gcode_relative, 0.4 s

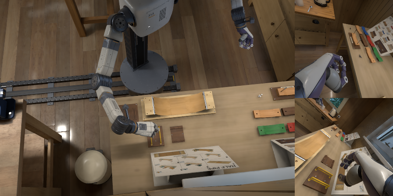R 630 -391 210, 19 18 -96, 50 83 25, 22, tips 15 28 124, 24 65 125, 6 65 125, -10 40 66, -22 39 59. L 537 379 201, 53 -58 -62, -43 -81 39, 0, tips 17 -40 104, 22 -51 106, 7 -44 66, -10 -42 59, -21 -41 53. Base. Camera 859 -592 1528, -28 21 -94, 57 82 1

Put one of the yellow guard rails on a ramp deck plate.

T1 G91 G1 X-2.5 Y-0.5 Z-6.0 A0.5 B0.9 C0.1 S22.1
T2 M100 (thumb) 0.1 0.1 0.2
T2 M100 (index) -0.9 -0.2 0.4
T2 M100 (middle) 0.0 0.0 -2.8
T2 M100 (ring) 0.1 -0.9 -2.7
T2 M100 (little) -0.3 -0.9 -2.3
